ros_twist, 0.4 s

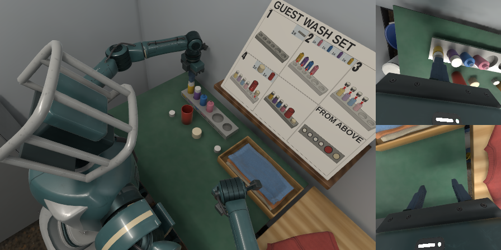R 328 -274 122, 17 0 -99, 0 -100 0, 64. L 607 271 111, 1 0 -100, -1 -100 0, 0. Base. Camera 41 -383 939, 38 45 -81, 79 -61 4

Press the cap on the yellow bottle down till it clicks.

right_twist: {linear: {x: 0.000, y: 0.000, z: 0.000}, angular: {x: 0.00, y: 0.00, z: 0.00}}
right_gripper: {position: 0.064}
left_twist: {linear: {x: 0.000, y: 0.000, z: -0.012}, angular: {x: 0.00, y: 0.00, z: 0.00}}
left_gripper: {position: 0.000}
cmd_vel: {linear: {x: 0.000, y: 0.000}, angular: {z: 0.000}}
